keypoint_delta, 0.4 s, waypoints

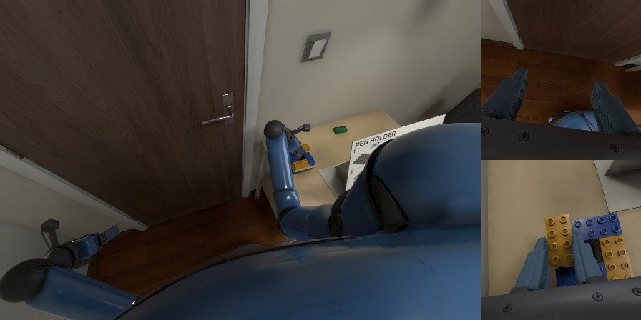R 270 656 492, 65 73 20, 29 0 -96, 30. L -454 627 116, -11 84 54, 95 -6 29, 80. Base. Camera 748, 0 84 54, 100 0 0

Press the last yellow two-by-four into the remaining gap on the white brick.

R501515498507502471489502529 L501500500 B500500500
